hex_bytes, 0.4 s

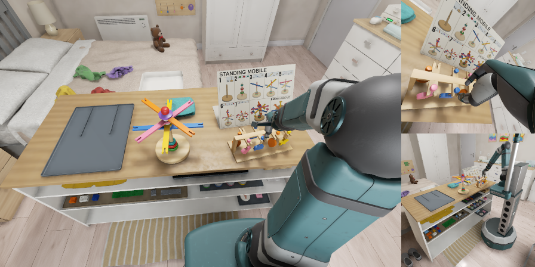R 276 574 487, 1 100 2, 29 -3 96, 14, tips 15 26 124, 15 67 125, 6 43 74. Base. Head -5 50. Camera 1525, 0 77 64, 100 0 0

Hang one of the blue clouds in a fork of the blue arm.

8178448E38018097FDDA6800800800800800800800800800800800800800800
